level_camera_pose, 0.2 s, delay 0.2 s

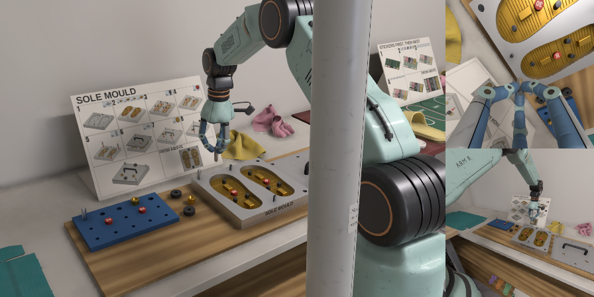R 0 529 1087, 0 100 0, -42 0 -91, 6, tips 0 -9 146, 10 5 146, -11 6 146. Base. Camera 657, 1 44 90, 100 -3 0
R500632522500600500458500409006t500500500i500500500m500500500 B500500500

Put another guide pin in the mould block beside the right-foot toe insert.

R520633536500600500458500409000t500511493i484491489m515491490
